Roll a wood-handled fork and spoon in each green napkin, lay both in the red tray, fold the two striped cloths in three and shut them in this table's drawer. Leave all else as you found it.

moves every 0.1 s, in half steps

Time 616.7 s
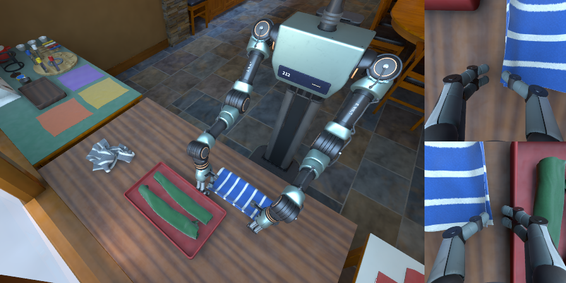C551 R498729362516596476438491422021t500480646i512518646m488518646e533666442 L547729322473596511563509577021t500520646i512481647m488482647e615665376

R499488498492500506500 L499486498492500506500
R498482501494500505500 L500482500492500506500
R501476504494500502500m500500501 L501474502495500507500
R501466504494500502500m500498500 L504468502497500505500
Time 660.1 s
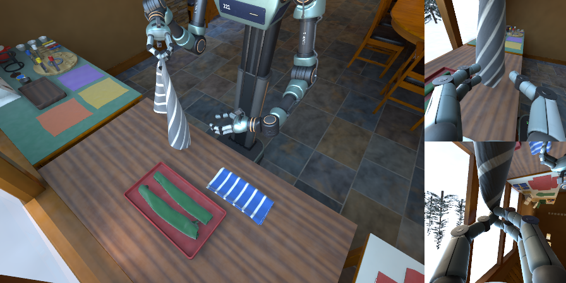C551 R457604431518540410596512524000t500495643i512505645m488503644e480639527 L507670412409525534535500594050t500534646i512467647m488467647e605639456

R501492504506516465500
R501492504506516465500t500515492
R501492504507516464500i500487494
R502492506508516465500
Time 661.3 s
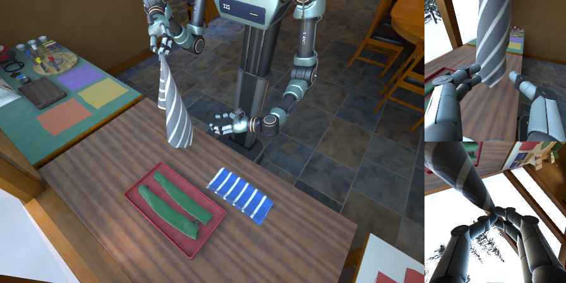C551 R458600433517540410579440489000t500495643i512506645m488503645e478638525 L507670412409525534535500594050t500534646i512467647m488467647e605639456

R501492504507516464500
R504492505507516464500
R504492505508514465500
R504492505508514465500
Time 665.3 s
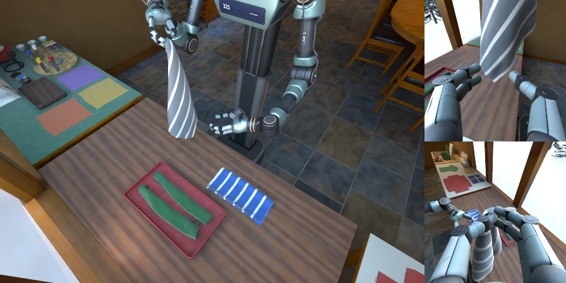C551 R462592435526541413405493469000t500495643i512506645m488503645e470635521 L507670412409525534535500594050t500534646i512467647m488467647e605639456

R504494505510514467500
R502494503510514467500
R504494505511514466500
R504494505511514466500
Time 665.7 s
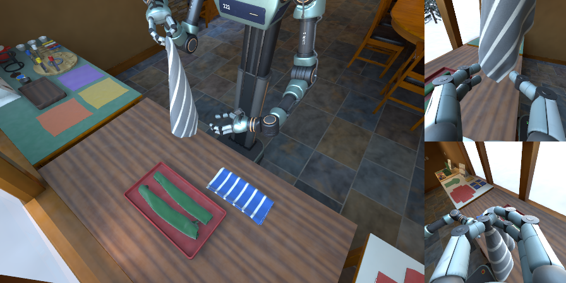C551 R462591435527542413404518479000t500495643i512506645m488503645e470634521 L507670412409525534535500594050t500534646i512467647m488467647e606639456

R504494505510514467500
R502494503510514467500
R502494503510514467500
R504496505511514466500
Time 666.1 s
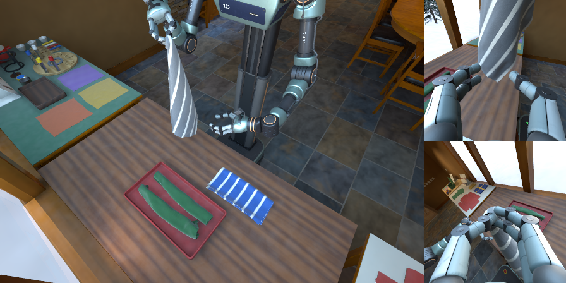C551 R463590436528541413410542490000t500495643i512506645m488503645e469634520 L507670412409525534535500594050t500534646i512467647m488467647e606639456

R505496503511514466500
R505494503511516466500
R504494502511516466500
R502494503511514466500
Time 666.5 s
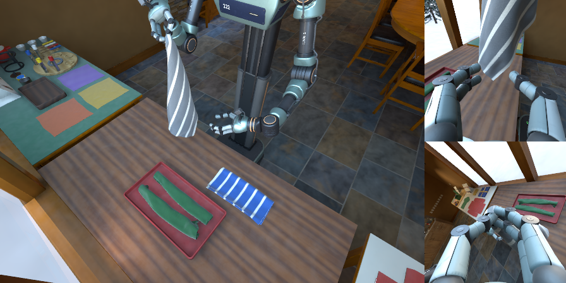C551 R463589436529541414422563504000t500495643i512506645m488503645e469633520 L507670412409525534535500594050t500534646i512467647m488467647e606639456

R504494505511514469500
R504494505511514466500
R505494503511514466500
R504496505511514466500
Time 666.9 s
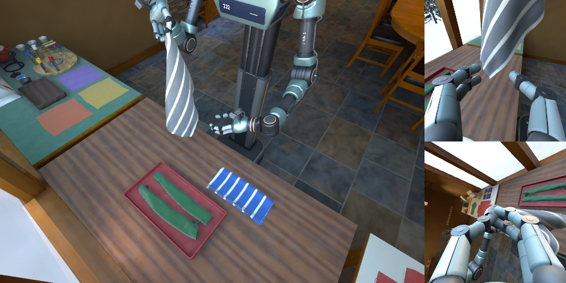C551 R464589436530541414438577515000t500495643i512506645m488503645e468633519 L507670412409525534535500594050t500534646i512467647m488468647e606639456

R504496505510514467500
R504496505511514466500
R504494502511514466500
R504494502510514467500
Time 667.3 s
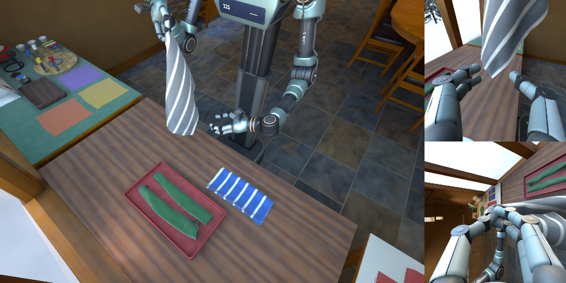C551 R464588436532540414463589528000t500495643i512506645m488503645e468633519 L507670412409525534535500594050t500534646i512467647m488467647e606639456

R505496503510514467500
R504496505511514466500
R504496505511514469500
R502496503507510479500
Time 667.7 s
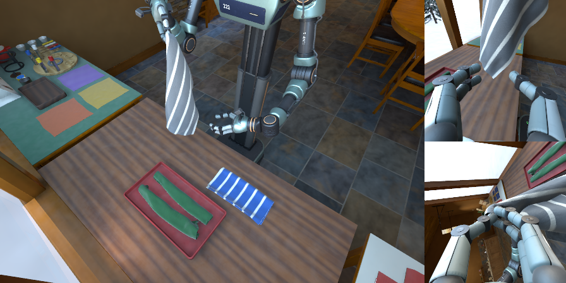C551 R465587436532540414487592538000t500495643i512506645m488503645e468633520 L507670412409525534535500594050t500534646i512467647m488467647e606639456

hold
hold
hold
hold
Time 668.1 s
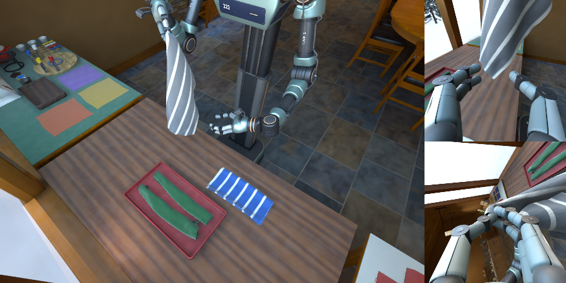C551 R465587436532540414489592538000t500495643i512506645m488503645e468633519 L507670412409525534535500594050t500534646i512467647m488467647e606639456

hold
hold
hold
hold
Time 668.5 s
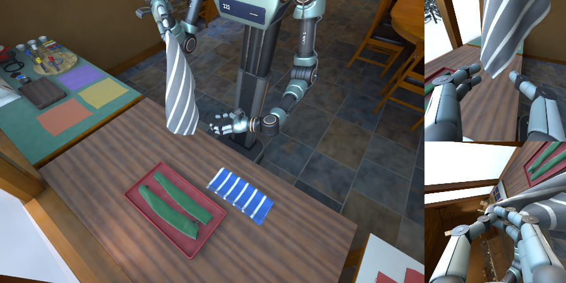C551 R465587436532540414489592538000t500495643i512506645m488503645e468633519 L507670412409525534535500594050t500534646i512467647m488467647e606639456

hold
hold
hold
R501498504494492512500
R501496504488486527500
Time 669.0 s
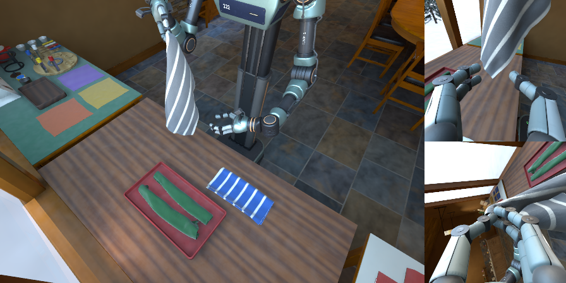C551 R465587436533539414485592536000t500495643i512506645m488503645e468633520 L507670412409525534535500594050t500534646i512467647m488467647e606639456

R500496503485484532500
R501496502486484531500
R502496503486484531500
R502496503485484532500
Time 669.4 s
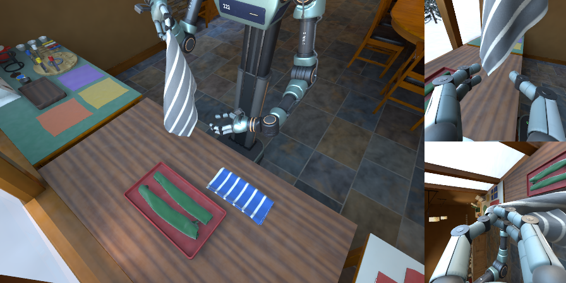C551 R465587436534538414464590526000t500495643i512505645m488503645e467633520 L507670412409525534535500594050t500534646i512467647m488467647e606639456

R501496504485482532500
R501496504485482532500
R501494504486484531500t500515491
R502496503488484533500
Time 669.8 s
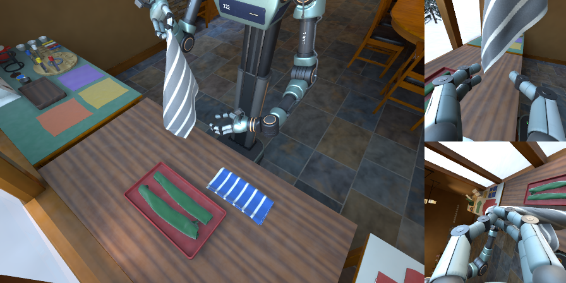C551 R465586437535537414439579509000t500495643i512505645m488504645e465633522 L507670412409525534535500594050t500534646i512467647m488467647e606639456

R502496503486484534500
R501496502485484532500
R501496504485484532500
R501494504486482531500
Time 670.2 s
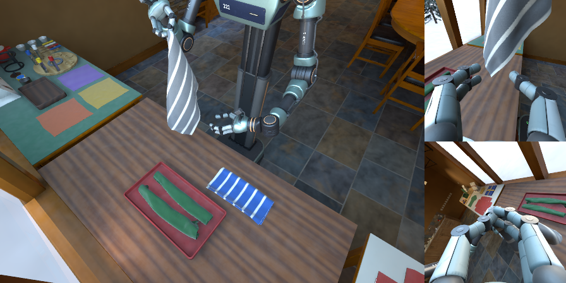C551 R465586437537537415422563494000t500495643i512505645m488504645e464632522 L507670412409525534535500594050t500534646i512467647m488467647e606639456

R501494504486482531500
R502496503485484532500
R502496503485484532500
R502494503485484532500
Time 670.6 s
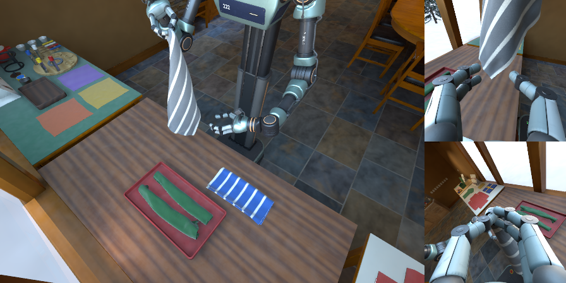C551 R466585437538537415412542478000t500495643i512505645m488504645e463632522 L507670412409525534535500594050t500534646i512467647m488467647e606639456

R502494503486484531500
R502494503486484534500
R502494503488482533500
R501494504486482531500
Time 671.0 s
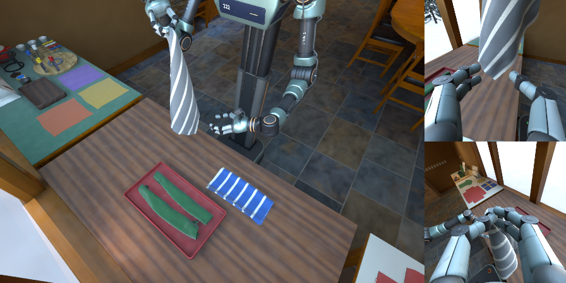C551 R466584437540538416408518465000t500495643i512505645m488504645e462631520 L507670412409525534535500594050t500534646i512467647m488467647e606639456

R501496504486484531500
R501496504485484532500
R502494503485484532500
R502494503485484532500
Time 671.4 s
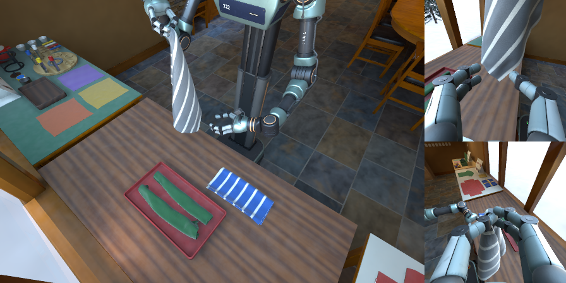C551 R466584437541539417412493453000t500495643i512504645m488504645e461630520 L507670412409525534535500594050t500534646i512467647m488467647e606639456

R502494503485484532500
R502496503484482531500
R502496503482482529500
R501496504482484529500
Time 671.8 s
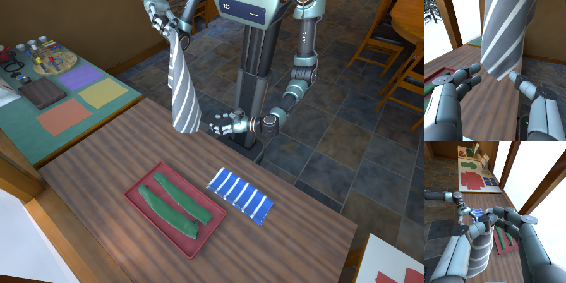C551 R466583437542538418422469445000t500496643i512504645m488504645e460630520 L507670412409525534535500594050t500534646i512467647m488467647e606639456

R501494504482484529500t500515492
R502494503481484530500
R502494503481484530500
R502494503482484529500
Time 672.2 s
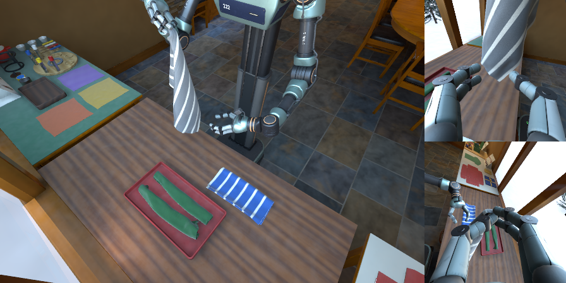C551 R466582438544537418438446443000t500496643i512504645m488505645e459629521 L507670412409525534535500594050t500534646i512467647m488467647e606639456

R502494503482484529500
R502494503482484532500
R502496503484484531500
R502494503482484529500
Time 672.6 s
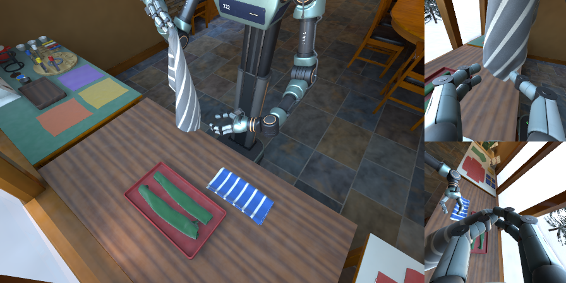C551 R467581438545536419458428445000t500496643i512504645m488505645e458629521 L507670412409525534535500594050t500534646i512467647m488467647e606639456

R502494503482484529500
R502494503482484529500
R502496503489490519500
hold
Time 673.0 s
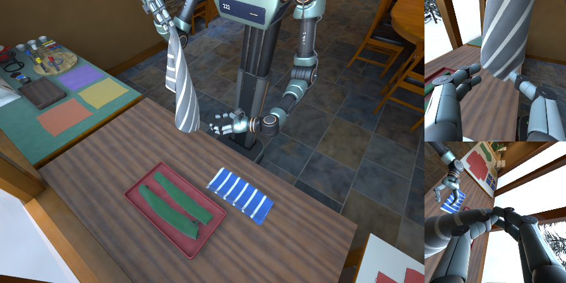C551 R467581438547536419478416450000t500496643i512504645m488505645e458628520 L507670412409525534535500594050t500534646i512467647m488467647e606639456

hold
hold
hold
hold
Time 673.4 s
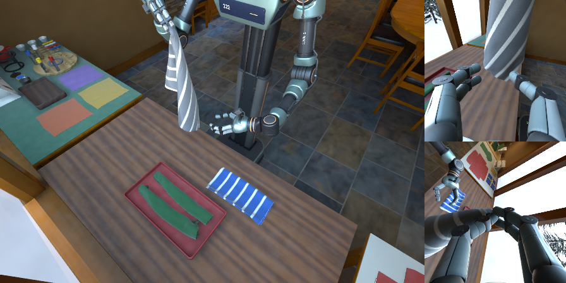C551 R467581438547536419479416450000t500496643i512504645m488505645e458628520 L507670412409525534535500594050t500534646i512467647m488468647e606639456

hold
hold
R501496504491492512500
R502494503486486524500
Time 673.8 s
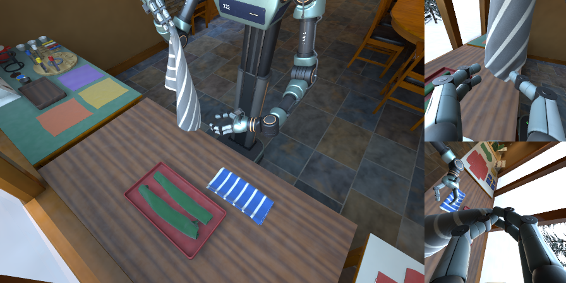C551 R467581438547536419482415451000t500496643i512504645m488505645e457628521 L507670412409525534535500594050t500534646i512467647m488467647e606639456

R502494503482484529500
R502494503482484529500
R502494503482484532500
R502494503482484532500
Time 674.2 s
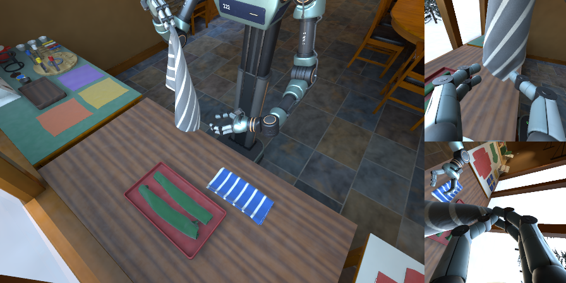C551 R467580438549536421506408462000t500496643i512503645m488505645e457627520 L507670412409525534535500594050t500534646i512467647m488467647e606639456

R502494503481484530500
R502496503482484529500
R502494503482484529500
R502494503484482531500
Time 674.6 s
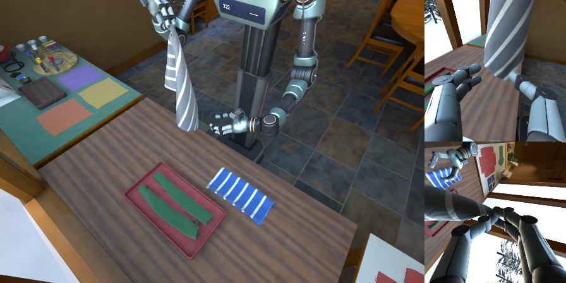C551 R468579438550536421530408476000t500496643i512503645m488505645e456627519 L507670412409525534535500594050t500534646i512467647m488467647e606639456

R502494503484484531500
R502496503482484529500
R502496503479484529500
R501496504479484529500
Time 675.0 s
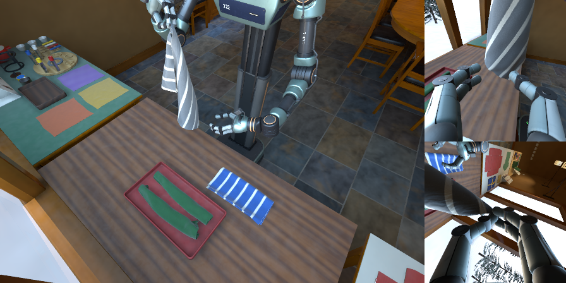C551 R468579438551537423551414492000t500496643i512503645m488505645e455626518 L507670412409525534535500594050t500534646i512467647m488467647e606639456

R502494506478486527500
R504494505480486526500
R502494503480486526500
R502496503478484527500
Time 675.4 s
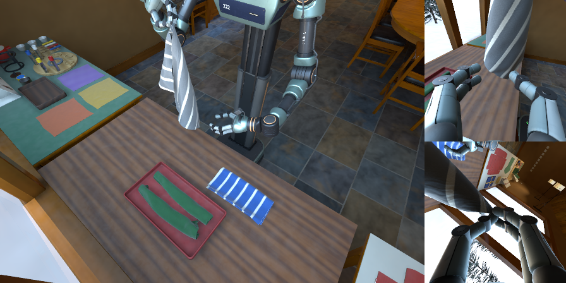C551 R468578439552536423566426510000t500496643i512503645m488505645e455626518 L507670412409525534535500594050t500534646i512467647m488467647e606639456

R502496503478484527500
R502496503478484527500
R502494503480486526500
R502496503478486527500
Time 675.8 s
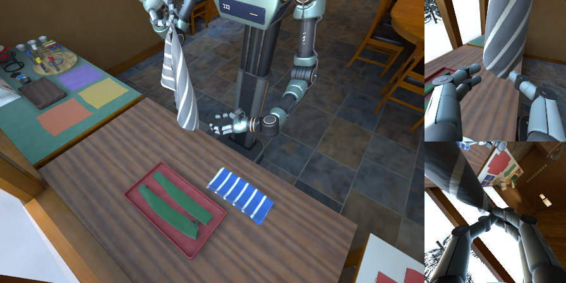C551 R468577439554535423577443528000t500496643i512503644m488505645e454626519 L507670412409525534535500594050t500534646i512467647m488467647e606639456

R502496503478486527500
R502496503478486527500
R502494503481486528500
R501494504479484529500
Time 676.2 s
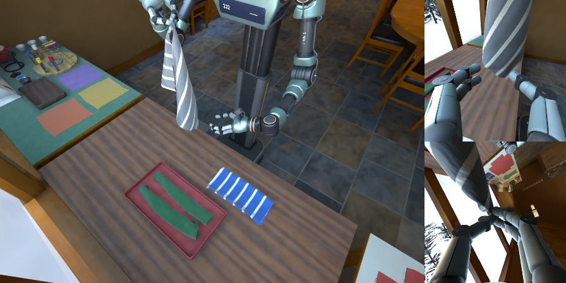C551 R468577439555534424582464544000t500496643i512503644m488505645e454625519 L507670412409525534535500594050t500534646i512467647m488468647e606639456

R502494503478484527500
R502496503478486527500
R502496503478486527500
R501496504478486527500
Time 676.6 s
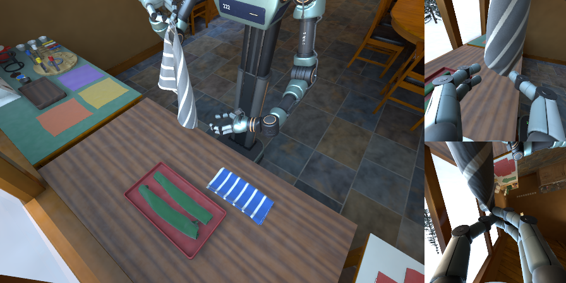C551 R469576439557533425582488556000t500496643i512503644m488505645e454625519 L507670412409525534535500594050t500534646i512467647m488467647e606639456

R501496504480484526500
R502496503480484526500
R502494503478486527500
R502496503478486527500m500486494
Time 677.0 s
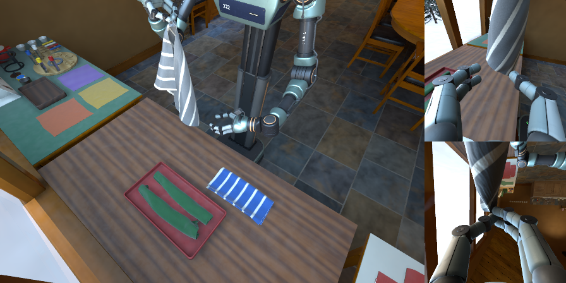C551 R469575439558533426575512565000t500496643i512503644m488505645e453624518 L507670412409525534535500594050t500534646i512467647m488467647e606639456

R502496503479486529500
R502496503479484529500m500486493
R502496503478484527500i500489495
R502496503481486525500t500515492
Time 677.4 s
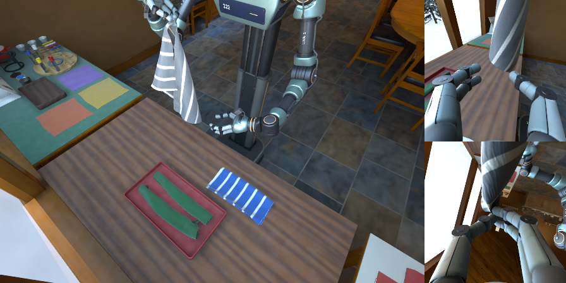C551 R469575439560534427563536569000t500496643i512503644m488505646e452624517 L507670412409525534535500594050t500534646i512467647m488467647e606639456

R502496503488492517500m500486493
Ri500489494
Rm500485493
Ri500488494
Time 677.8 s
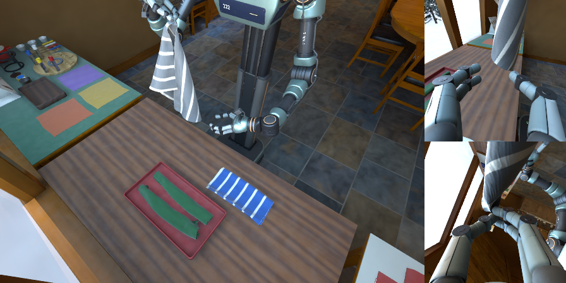C551 R469575439560535428557544569000t500497643i512503645m488505646e452623516 L507670412409525534535500594050t500534646i512467647m488467647e606639456

hold
hold
hold
hold
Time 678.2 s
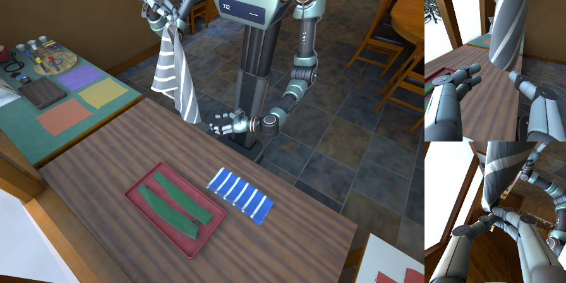C551 R469575439560535428557544569000t500497643i512503645m488505646e452623516 L507670412409525534535500594050t500534646i512467647m488467647e606639456

hold
hold
hold
hold
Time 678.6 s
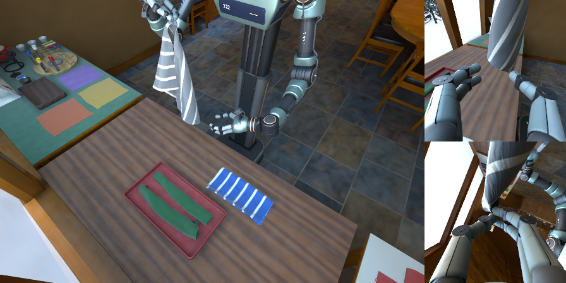C551 R469575439560535428558544569000t500496643i512503645m488505646e452623516 L507670412409525534535500594050t500534646i512467647m488467647e606639456

hold
hold
hold
hold
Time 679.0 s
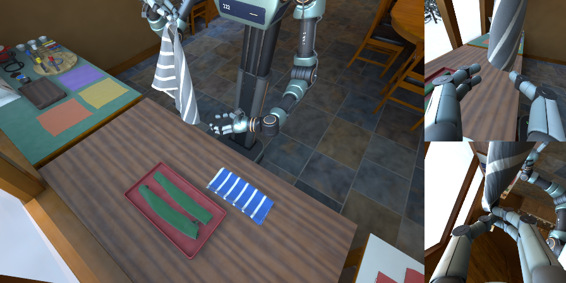C551 R469575439560535428558544569000t500496643i512503645m488505646e452623516 L507670412409525534535500594050t500534646i512467647m488467647e606639456

hold
hold
hold
hold
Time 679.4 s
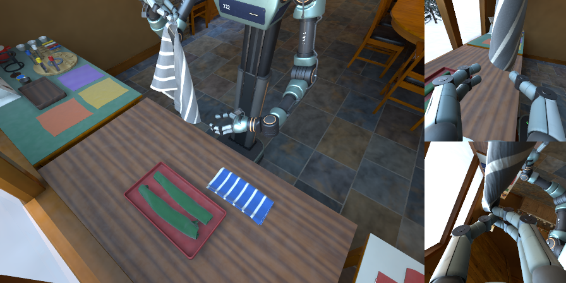C551 R469575439560535428558544569000t500496643i512503645m488505646e452623516 L507670412409525534535500594050t500534646i512467647m488467647e606639456

hold
hold
hold
hold
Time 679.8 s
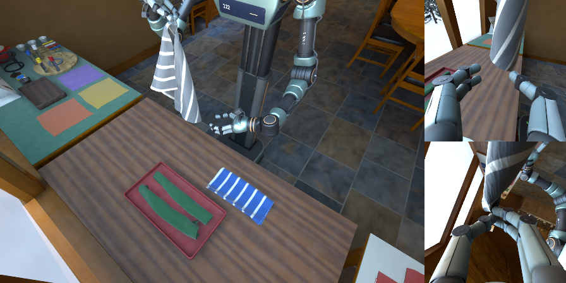C551 R469575439560535428558544569000t500496643i512503645m488505646e452623516 L507670412409525534535500594050t500534646i512467647m488467647e606639456

hold
hold
hold
hold
